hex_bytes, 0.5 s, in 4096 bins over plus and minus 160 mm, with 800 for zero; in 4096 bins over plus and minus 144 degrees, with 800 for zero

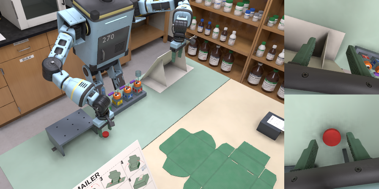R -186 1007 853, 0 100 0, -63 0 -78, 58. L 227 783 1262, 0 100 0, -62 0 -78, 62. Base. Camera 1044, 1 65 76, 100 -2 0

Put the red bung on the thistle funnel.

7FC80A8A380080080078A8008008008008008006ED800800800
